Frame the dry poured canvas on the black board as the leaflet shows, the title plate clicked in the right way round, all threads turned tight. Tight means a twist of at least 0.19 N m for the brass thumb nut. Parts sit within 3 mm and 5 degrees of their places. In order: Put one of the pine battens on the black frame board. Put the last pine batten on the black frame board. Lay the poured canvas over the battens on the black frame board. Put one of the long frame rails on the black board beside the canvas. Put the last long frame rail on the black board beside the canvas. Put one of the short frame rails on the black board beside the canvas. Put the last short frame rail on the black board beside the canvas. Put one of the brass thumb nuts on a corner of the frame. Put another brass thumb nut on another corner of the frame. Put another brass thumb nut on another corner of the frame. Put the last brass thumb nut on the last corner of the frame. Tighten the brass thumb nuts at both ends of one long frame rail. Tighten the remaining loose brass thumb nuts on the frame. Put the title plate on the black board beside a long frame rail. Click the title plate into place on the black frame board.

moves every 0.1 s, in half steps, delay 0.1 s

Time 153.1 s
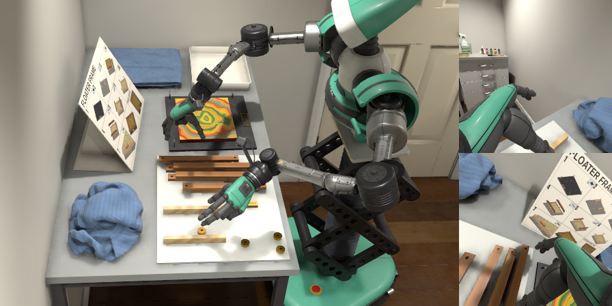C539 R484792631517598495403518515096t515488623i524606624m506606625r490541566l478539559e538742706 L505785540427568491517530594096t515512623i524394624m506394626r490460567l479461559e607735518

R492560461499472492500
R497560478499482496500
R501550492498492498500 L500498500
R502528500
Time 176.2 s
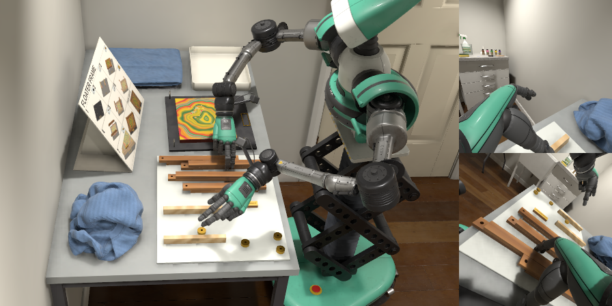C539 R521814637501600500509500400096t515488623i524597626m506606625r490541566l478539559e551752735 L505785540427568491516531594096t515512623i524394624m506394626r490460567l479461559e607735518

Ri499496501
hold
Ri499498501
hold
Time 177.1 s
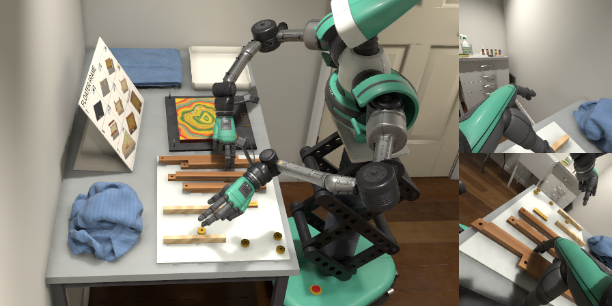C539 R521814637501600500509500400096t515488623i523596627m506606625r490541566l478539559e551752735 L505785540427568491516531594096t515512623i524394624m506394626r490460567l479461559e607735518

Ri501508498
hold
hold
hold
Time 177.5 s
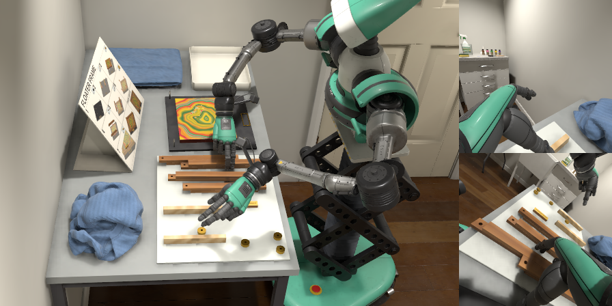C539 R521814637501600500509500400096t515488623i524606624m506606625r490541566l478539559e551752735 L505785540427568491516531594096t515512623i524394624m506394626r490460567l479461559e607735518

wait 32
R497474490t500506501i500496501m500498500
R491452477t500513501i500489501m500493500
R481456450501500494500t500516501i500484501m500488500
R471476423501502490500t500514500i500487500m500488500e460494423
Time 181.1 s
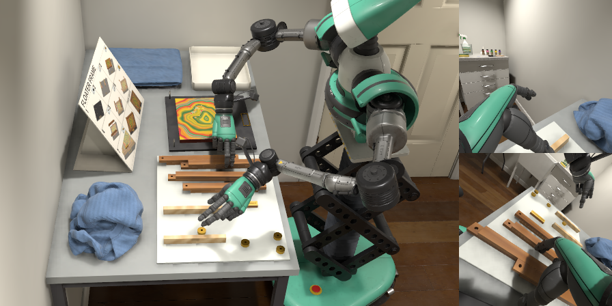C539 R520809635501600500509500400093t515494624i524600625m506604625r490541566l478539559e549751734 L505785540427568491516531594096t515512623i524394624m506394626r490460567l479461559e607735518

R467490416501502490500t500514500i500488500m500488500
R471502425501502492500t500514500i500488500m500488500
R478510445499502494500t500514500i500488500m500488500
R487516464499502496500i500489500m500488500
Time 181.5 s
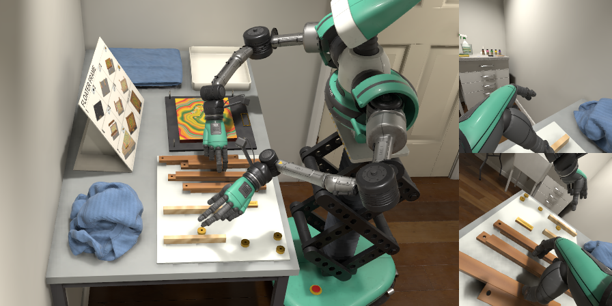C539 R514806618509600501508500400057t515513624i524583625m506587625r490541566l478539559e542751716 L505785539427568491516531594096t515512623i524394624m506394626r490460567l479461559e607736518

R493512483t500502500i500495500m500488500
R497506494t500501500i500496500m500495500
Rt500498500i500499500
Rt500503500i500497500m500499500r500500499
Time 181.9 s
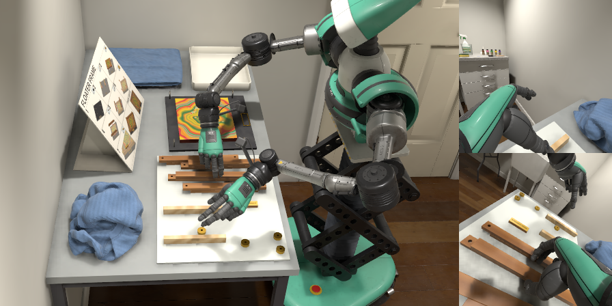C539 R512808613511599501507500400038t515520624i524573625m506574625r490541566l478539559e541752710 L505785540427568491516531594096t515512623i524394624m506394626r490460567l479461559e607736518

Rt500501500i500499500m500497500r500499500
R502504502t500503500i500498500
R502510502t500509498i499496499m500495498r500500498l501500498
R500514500t499500500i500501500m500499500r499500500l501500500
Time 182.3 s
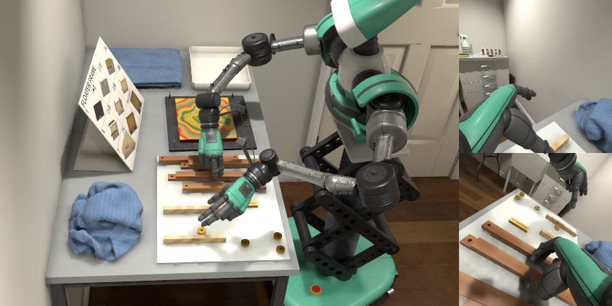C539 R512809613511599501507500400035t515522624i524571625m506572625r490540566l478539559e541753710 L505785540427568491516531594096t515512623i524394624m506394626r490460567l479461559e607735518

R500518500t500498500m500501500r500500501
R500520500
R500518500
R500510500
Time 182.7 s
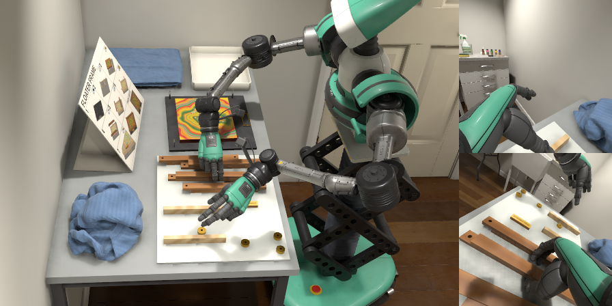C539 R512813613511599501507500400034t515523624i524571625m506571625r490540566l479539559e542755709 L505785540427568491516531594096t515512623i524394624m506394626r490460567l479461559e607736518

hold
hold
Rt500504501i500495500m500496501
hold
Rt500504500i500495500m500496500
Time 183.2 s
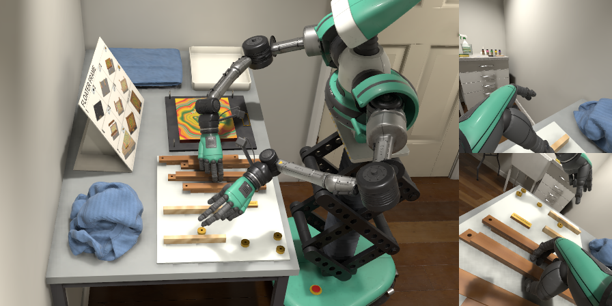C539 R512814613511599500507500400034t515523624i524571625m506571625r490540566l479539559e542755709 L505785540427568491516531594096t515512623i524394624m506394626r490460567l479461559e607736518

Rt500506500i500495500m500494500
Ri500495500
Rt500505500i500495500m500495500
R500500500t500504499i500498500m500498499r500500499
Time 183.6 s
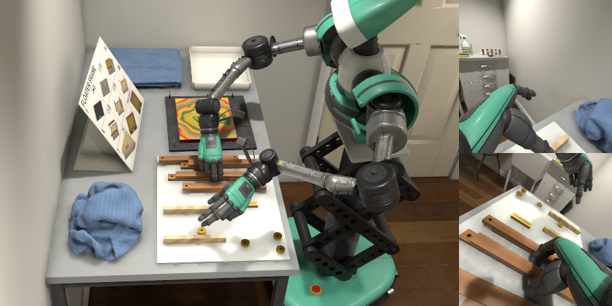C539 R512814613511599501507500400022t515528625i524564626m506565626r490540566l479539559e542755709 L505785540427568491516531594096t515512623i524394624m506394626r490460567l479461559e607736518

Rt501510497i499497499m500497498r500500498l500500498
Rt501515495i499494498m500494497r500500497
Rr500500497l500500497
Rt501515496i499492498m500492497r500500497
Rr500500497l501501498
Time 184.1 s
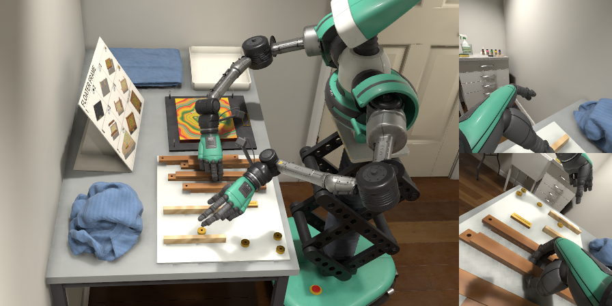C539 R512814613511599501507500400020t515530624i524564626m506564625r490540563l479539557e542755709 L505785540427568491516531594096t515512623i524394624m506394626r490460567l479461559e607736518

Rr500500497l501501498
hold
Rr500500497l500500498
hold
Rr500501498l500500498
R499484504
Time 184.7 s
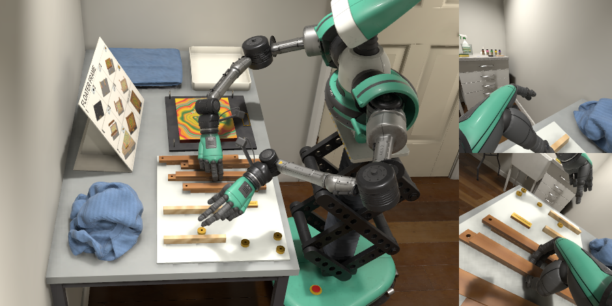C539 R512814613511599501507500400020t515529624i524563626m507564625r491540559l479540554e542755709 L505785540427568491516531594096t515512623i524394624m506394626r490460567l479461559e607736518

R495458509
R485446524500508500500r499501499l500501499e496470529
R475452548500522500500e501470550
R467468563500532500500e509478561
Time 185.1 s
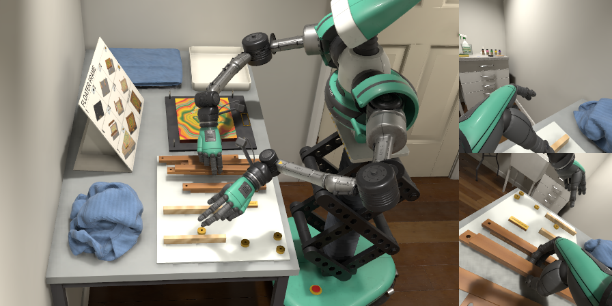C539 R511809615511599500506500400020t515529624i524563626m507564625r491541558l479540552e542752712 L505785540427568491516531594096t515512623i524394624m506394626r490460567l479461559e607735518

R465482566500534500500r500501499e515486559
R465492562500534498500e516488554
R468496559500534498500
R468498559500534500500
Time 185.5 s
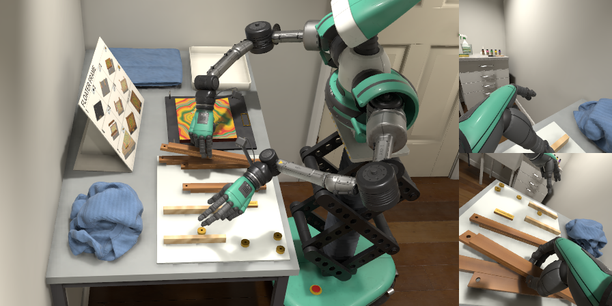C539 R503803629511599497480500402020t515529624i524563626m507564625r490542556l478541551e544748725 L505785540427568491516531594096t515512623i524394624m506394626r490460567l479461559e607735518

R468496557500534502500
R470498555500534500500
R472500555500534500500
R471500553500534500500
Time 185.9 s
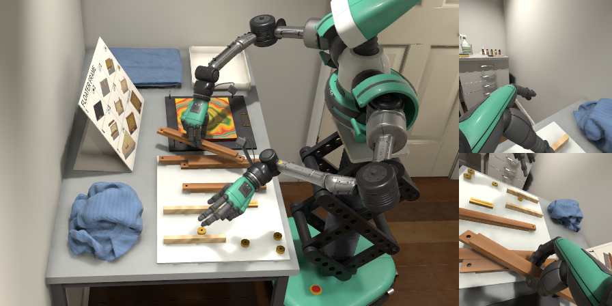C539 R496803642510599495455500411020t515529624i524563626m507564625r490542556l478541551e548746735 L505785540427568491516531594096t515512623i524394624m506394626r490460567l479461559e607736518

R471500553502534500500
R471498553502536500500e516486526
R471498553500536500500e516486524
R471498553500534500500e515490522
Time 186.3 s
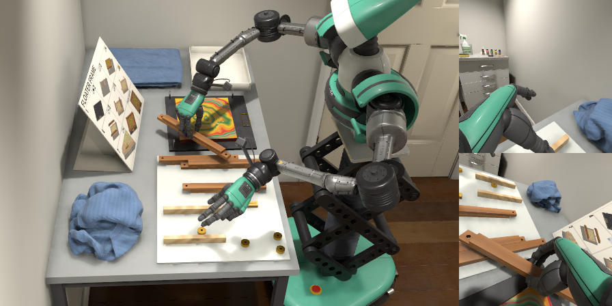C539 R489803653508599493433500426020t515529624i524563626m507564625r490542556l478541551e552745741 L505785540427568491516531594096t515512623i524394624m506394626r490460567l479461559e607735518

R472500555500534500500
R470498555500534502500
R470498555500534500500
R468500557500534500500
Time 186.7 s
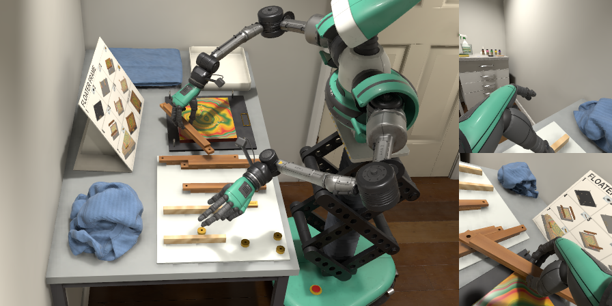C539 R482803665506599490416500446020t515529624i524563626m507564625r490542556l478541551e556743746 L505785540427568491516531594096t515512623i524394624m506394626r490460567l479461559e607735518

R466500560502534500500
R467498561502534500500
R467498563500534502500
R468500557500530502500
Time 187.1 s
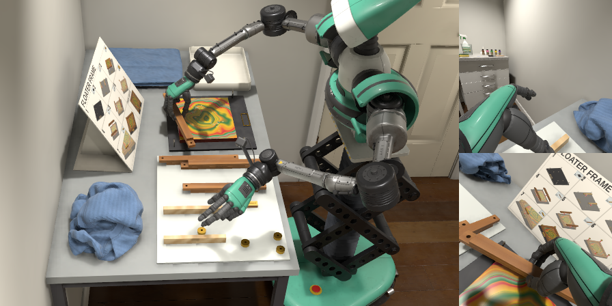C539 R475803678504599489405500469020t515529624i524563626m507564625r490542556l478541551e558743748 L505785540427568491516531594096t515512623i524394624m506394626r490460567l479461559e607735518

R475502548500524500500e500494502
R483502533500516500500
R492500515t502515495i499492497r500501499
hold
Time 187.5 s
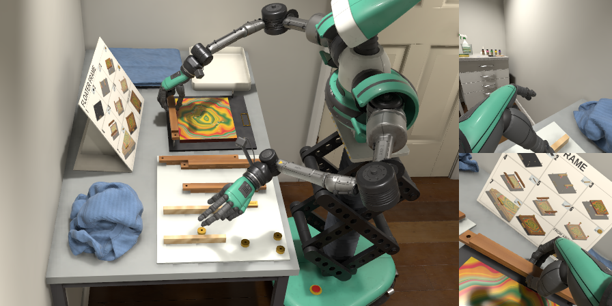C539 R469803688501599489401500486020t515529624i524563626m507564625r490542556l478541551e559742749 L505785540427568491516531594096t515512623i524394624m506394626r490460567l479461559e607735518

hold
hold
hold
R504504497504502501500
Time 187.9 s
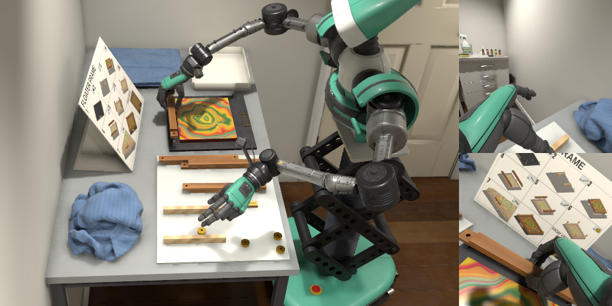C539 R469803689501599489401500487019t516529624i524563625m507564625r490543556l478541551e559742750 L505785540427568491516531594096t515512623i524394624m506394626r490460567l479461559e607735518

R505508495
R503506495502502502500
hold
hold
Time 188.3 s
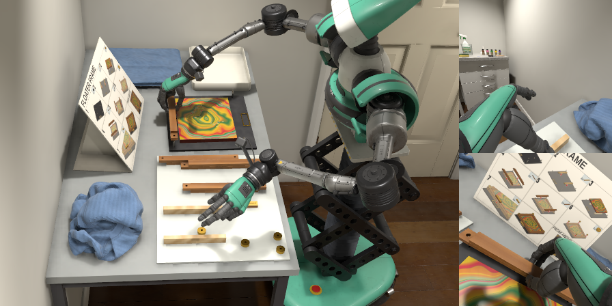C539 R469805688500600491401499488019t516529624i524563625m507564625r490543556l478541551e559743749 L505785540427568491516531594096t515512623i524394624m506394626r490460567l479461559e607735518

R502498500
hold
R502500502
R502502502502498500500
R502504502
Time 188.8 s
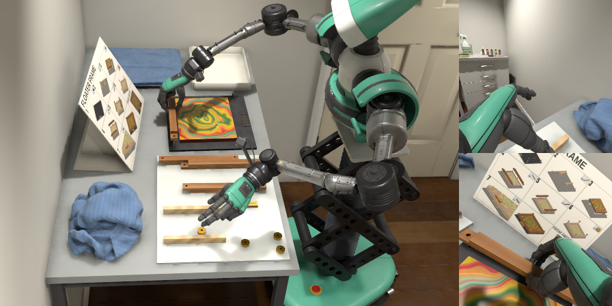C539 R469805688500600491401499489019t516529624i524563625m507564625r490543556l478541551e559743749 L505785540427568491516531594096t515512623i524394624m506394626r490460567l479461559e607735518

R500504500
R500504500
R500504500
R500506500
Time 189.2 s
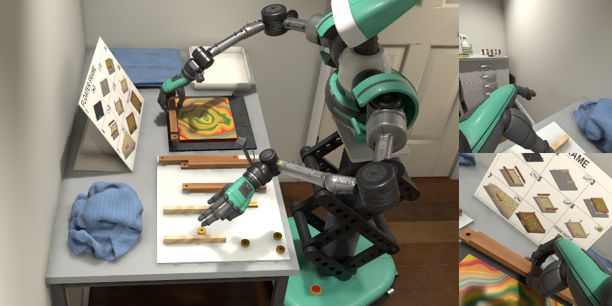C539 R469806688500600492401499488019t516529624i524563625m507564625r490543556l478541551e559743749 L505785540427568491516531594096t515512623i524394624m506394626r490460567l479461559e607735518

R500508500498500502500
R500510500
R500510500500500502500
R500508500
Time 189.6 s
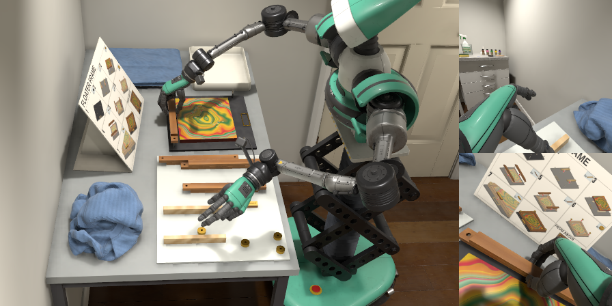C539 R469808688499600491401498488019t516529624i524563625m507564625r490543556l478541551e559744749 L505785540427568491516531594096t515512623i524394624m506394626r490460567l479461559e607735518

R502508500
R502510500
R500510500
R500510500
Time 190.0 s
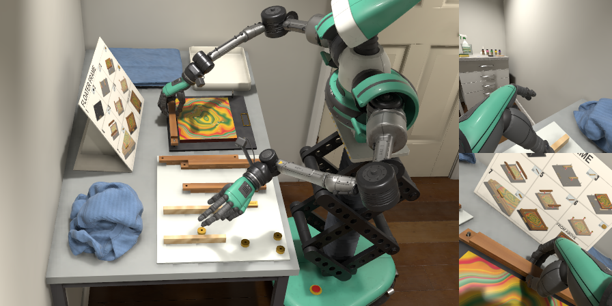C539 R469810688499600491401498488019t516529624i524563625m507564625r490543556l478541551e559745749 L505785540427568491516531594096t515512623i524394624m506394626r490460567l479461559e607735518

R500508500
R500504500
hold
hold
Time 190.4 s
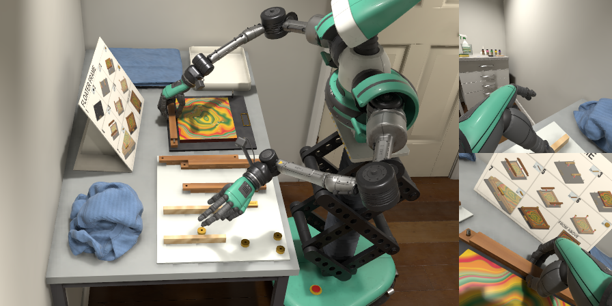C539 R469812688499600491401498488019t516529624i524563625m507564625r490543556l478541551e559746748 L505785540427568491516531594096t515512623i524394624m506394626r490460567l479461559e607735518

Rt501508498i499496499m499496499
Rt500499500i500499500m500499500
Ri500501500m500501500
Rt500499500i500502500m500502500
Rt500499500i500503500m500503500
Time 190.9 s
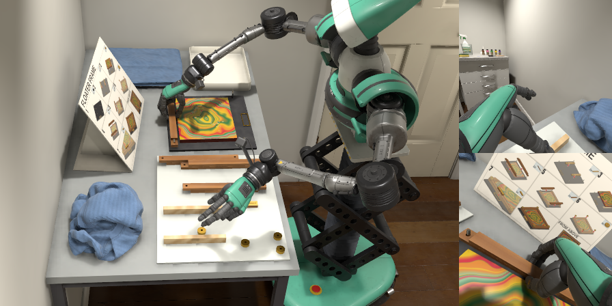C539 R469812688499600491401498488023t516527624i524564626m507565626r490543556l478541551e559746748 L505785540427568491516531594096t515512623i524394624m506394626r490460567l479461559e607735518

Rt500497500i500503500m500503500
Rt500495500i500505500m500506500r500499504l500499502
Rl500498505
Ri500503500r500498507
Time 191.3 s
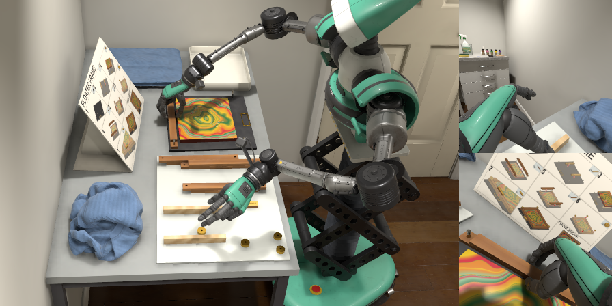C539 R469812688499600491401498488031t515524624i524569625m506570626r490542558l478541552e559746748 L505785540427568491516531594096t515512623i524394624m506394626r490460567l479461559e607735518

hold
Rr500500503l500500502
Rr500500502
Rr500500502l501500502
hold
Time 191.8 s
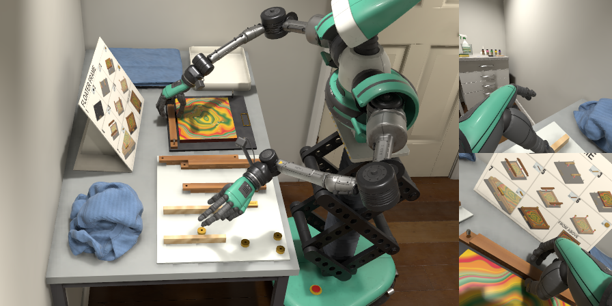C539 R469812688499600491401498488034t515522624i524571625m506572626r490541564l478539557e559746748 L505785540427568491516531594096t515512623i524394624m506394626r490460567l479461559e607735518

Rr500500502l500500502
hold
Rl500500501
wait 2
R511474490500498500500
R521450481500494500500
R538454466500482500500
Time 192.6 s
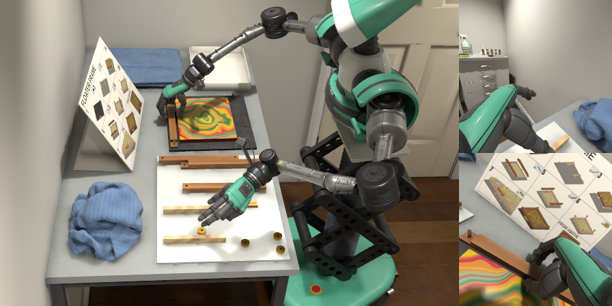C539 R470812688499600491401498488034t515522624i524571625m506572626r490541566l479539559e559745749 L505785540427568491516531594096t515512623i524394624m506394626r490460567l479461559e607735518

R550472456500470498500
R554484452500464498500e508486511
R552492452498464498500
R552498454498464498500
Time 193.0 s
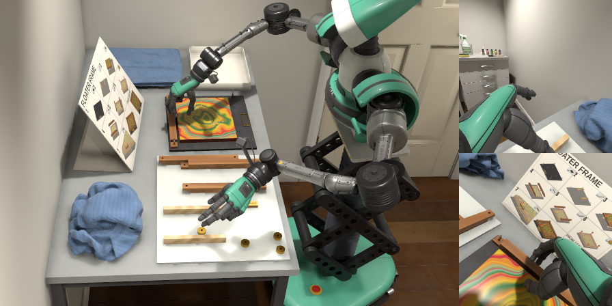C539 R480803679501600491405498469034t515522624i524571625m506572626r490541566l479539559e561742752 L505785540427568491516531594096t515512623i524394624m506394626r490460567l479461559e607735518

R550498454500464500500
R546500457500464500500
R546500457500464498500
R547500459500464498500
